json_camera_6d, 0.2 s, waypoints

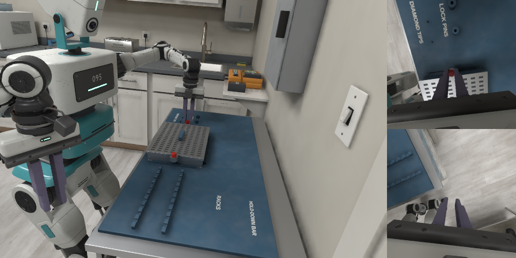R -292 148 522, -7 91 42, -63 28 -72, 22. L -27 -41 1187, -7 90 42, 99 12 -10, 16. Base. Camera 533, 7 -91 -42
{"right": {"position": [-0.292, 0.148, 0.522], "rotation": [0.775, 0.314, -0.548, -0.627, 0.285, -0.725], "gripper": 0.022}, "left": {"position": [-0.027, -0.041, 1.187], "rotation": [0.140, -0.409, 0.902, 0.988, 0.124, -0.097], "gripper": 0.016}, "base": [0.000, 0.000, 0.000]}

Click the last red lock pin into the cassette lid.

{"right": {"position": [-0.292, 0.148, 0.522], "rotation": [0.775, 0.314, -0.548, -0.627, 0.285, -0.725], "gripper": 0.022}, "left": {"position": [-0.027, -0.043, 1.187], "rotation": [0.139, -0.409, 0.902, 0.988, 0.124, -0.096], "gripper": 0.027}, "base": [0.000, 0.000, 0.000]}
